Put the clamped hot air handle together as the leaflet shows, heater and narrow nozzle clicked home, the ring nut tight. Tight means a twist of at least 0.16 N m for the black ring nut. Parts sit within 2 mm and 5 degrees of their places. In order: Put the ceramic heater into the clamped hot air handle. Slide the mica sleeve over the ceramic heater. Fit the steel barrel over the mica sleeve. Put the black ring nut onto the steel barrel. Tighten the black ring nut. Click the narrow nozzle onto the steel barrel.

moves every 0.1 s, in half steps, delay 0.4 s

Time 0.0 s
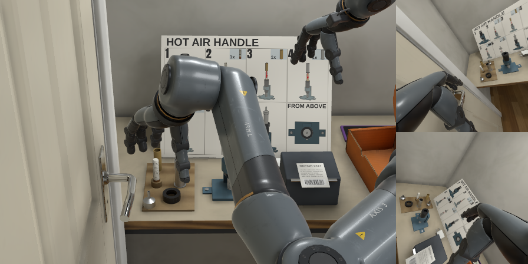C531 R561648557500600500445500584096t517487622i529606624m506607625r482607621e656611574 L486654485500600500555500417096t517513622i529394623m506393625r482393621e531630383

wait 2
Lr501511501
Lr504542495
Lr505562468
Lr503550450
Lr501522458
Lr500504480
Lr500501493
Lr500500495
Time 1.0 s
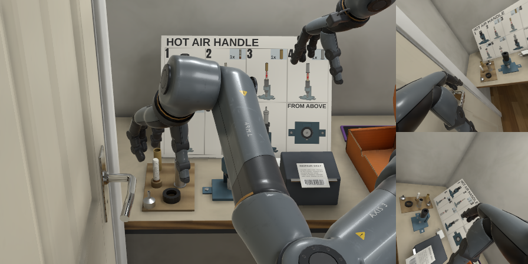C531 R561648557500600500445500584096t517487622i529606624m506607625r482607621e656611574 L486654485500600500555500417096t517513622i529394623m506393625r487450602e531630383

R500496500 L500496500
R500484500e500484500 L500484500r500499498e500484500
R500466500e500466500 L500468500e500466500
R502454500e500456500 L502454500e500456500
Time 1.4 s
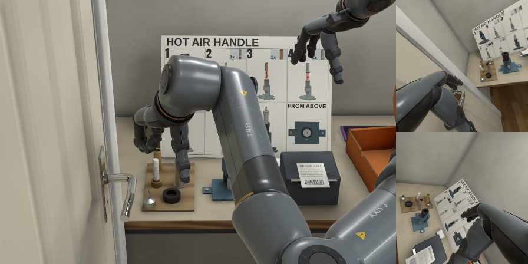C531 R561648557500600500445500584096t517487622i529606624m506607625r482607621e656611574 L486654485500600500555500417096t517513622i529394623m506393625r487461570e531630383

R502446498e500452500 L502446498e498454502
R500448500e500452500 L500448500e500454502
R500452500e500454500 L500452500e500454500
R500454500e500454500 L500454500e500454500
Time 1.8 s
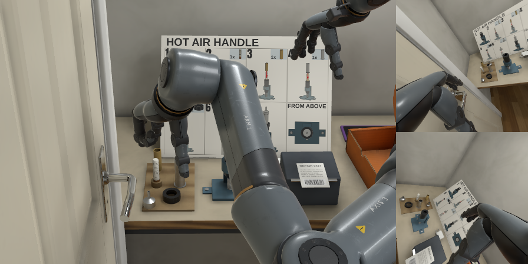C531 R561642557500600500445500584096t517487622i529606624m506607625r482607621e656605574 L485649485500600500555500417096t517513622i529394623m506393625r487460567e531624383

R500456500e500454500 L500456500e500456500
R500458500e500456500 L500458500e500456500
R500466500e500462500 L500466500e502458498
R500482500e502476500 L500482500e504472499
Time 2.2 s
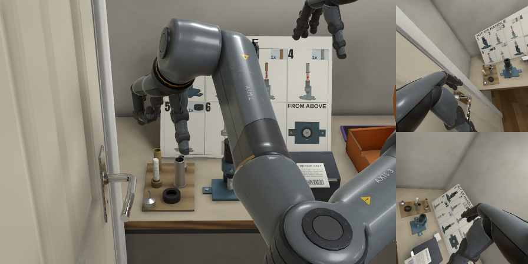C531 R561631557500600500445500584096t517487622i529606624m506607625r482607621e656594574 L486638485500600500555500417096t517513622i529394623m506393625r487460567e531614383

hold
hold
hold
hold
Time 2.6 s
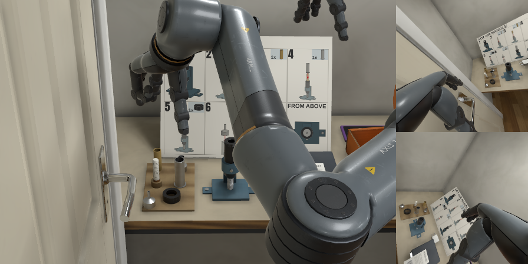C531 R561623557500600500445500584096t517487622i529606624m506607625r482607621e656586574 L486630485500600500555500417096t517513622i529394623m506393625r487460567e531605383

hold
Le497514504
Le492536511
Le489550517
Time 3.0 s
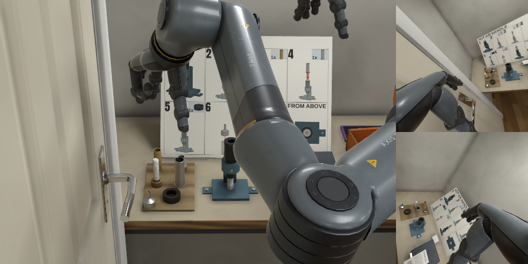C531 R561623557500600500445500583096t517487622i529606624m506607625r482607621e656586574 L485630485500600500555500417096t517513622i529394623m506393625r487460567e531605383

Le489556521
L502500502e488560527
Le490562529
L502498500e491562533
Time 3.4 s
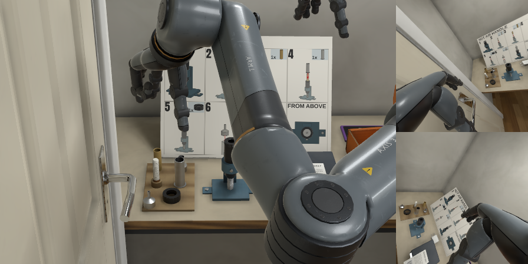C531 R561623557500600500445500584096t517487622i529606624m506607625r482607621e656586574 L486630485500600500556500417096t517513622i529394623m506393625r487460567e530612385

Le492562537
Le494556538
L500500502
hold
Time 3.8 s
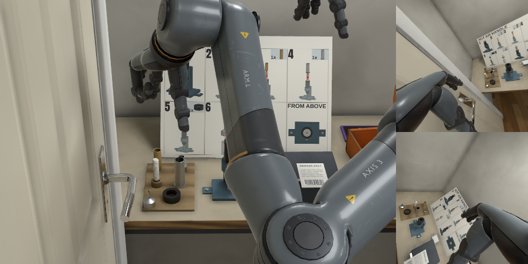C531 R561623557500600500445500584096t517487622i529606624m506607625r482607621e656586574 L486630485500600500556500417096t517513622i529394623m506393625r487460567e528626391

hold
R515484508 L500510516t500499500i500501500m500501500
R530466517 L497522534t500494502i499506501m500507500
R544448529 L497532550t500488502i499511501m500512500
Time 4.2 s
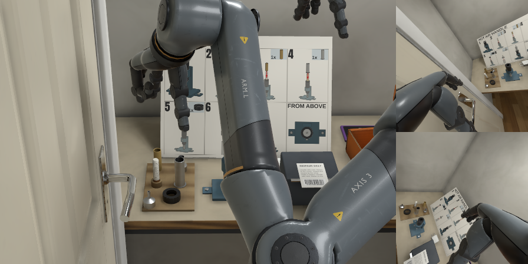C531 R561623557500600500445500584096t517487622i529606624m506607625r482607621e656586574 L485630485500600500556500417096t517513622i529394623m506393625r487460567e527633396

R552440534 L495538558502502500500t500486501i499514501m500512500
R544448529 L495540562t500489500i499512500m500512500
R532462519 L495540562t500491499i499511500m500512500
R515480508 L493540560502500502500t500489500i499511500m500512500
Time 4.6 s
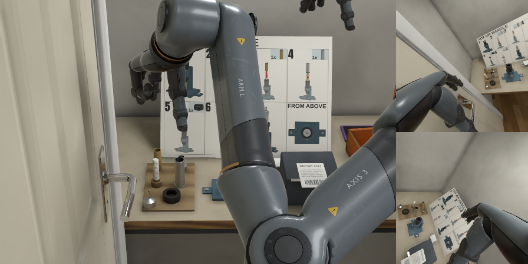C531 R566617560500600500445500584096t517487622i529606623m506607625r482607621e662584574 L485634491501600499556499417089t517507624i528401625m506400625r487460567e525631398

R504494503 L493542560t500487500i499512500m500512500
L493542562t500488500i499512500m500512500
L493540562504500501500t500490500i499512500m500512500
L495540562t500491500i499506500m500511500
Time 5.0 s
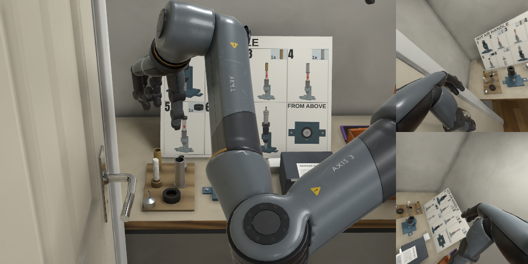C531 R574608565500600500445500584096t517487622i529606623m506607625r482607621e670581574 L483643505500600500555500416059t517492624i527417625m506416625r487460567e520628403

L497540562t500491500i499505500m500505500
L497540562t500499499i500504499m500502499
L495540562502502502500t501488497i499510498m500507498r500500498
L495540562t499500500i500501500m500501500r500500501
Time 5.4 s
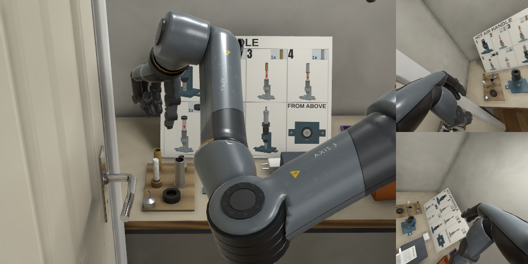C531 R573608565500600500445500584096t517487622i529606623m506607625r482607621e670581574 L481652518500600501555501417031t517479624i526431625m506431625r487460567e515628412

L495540564t500491498i500503499m500504499r500500499
L495540562504500501500t499503501i500496501m500497501r500500501
L495540562t500502501m500498501
L495540562
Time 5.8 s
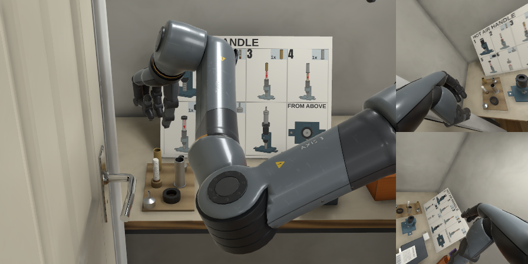C531 R573608565500600500445500584096t517487622i529606623m506607625r482607621e670581574 L480661531499600501555501416016t517470622i525438624m506436624r487460566e513633424

L495540562
L495540562
L495542562502500502500
L495544560
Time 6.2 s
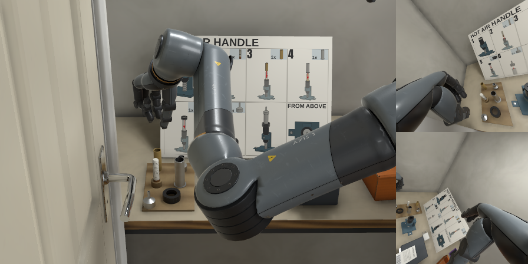C531 R573608565500600500445500584096t517487622i529606623m506607625r482607621e670581574 L478670544499600502555502416021t517472623i525434625m506434625r487460567e513638436

L496550554
L498558538
L498564524
L500558512
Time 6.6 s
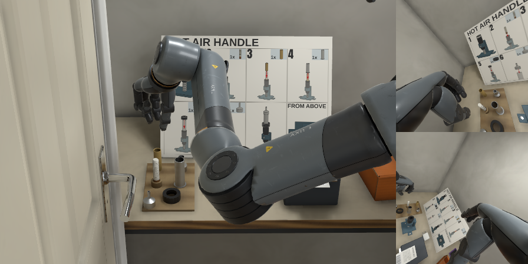C531 R573608565500600500445500584096t517487622i529606623m506607625r482607621e670581574 L476679557499600502555502416022t517472623i525434625m506434625r487460567e515641450

L501546504
L500524498502500500500
hold
hold
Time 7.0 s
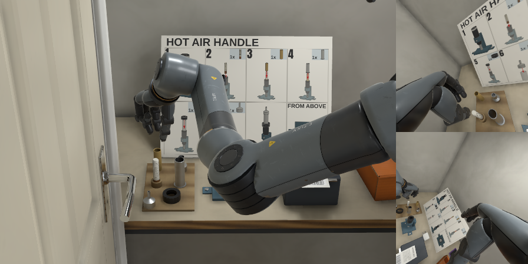C531 R573608565500600500445500584096t517487622i529606623m506607625r482607621e670581574 L476692563498600502555503416022t517472623i525434625m506434625r487460567e519644456

hold
hold
L494518497
L491538495
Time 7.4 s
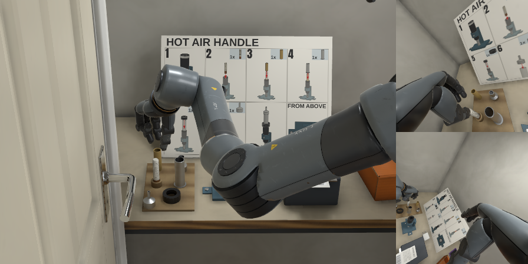C531 R573608565500600500445500584096t517487622i529606623m506607625r482607621e670581574 L476695563498600503555503416022t517472623i525434625m506434625r487460567e520646456

L491548493
L493548495
L496546497
L500540500
L500522500
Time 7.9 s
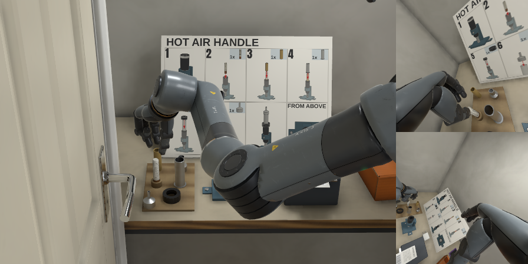C531 R573608565500600500445500584096t517487622i529606623m506607625r482607621e670581574 L475700562498600503555503416022t517472623i525434625m506434625r487460567e521647457

hold
hold
Lt500497500i500503500m500503500
Lt500495500i500505500m500505500
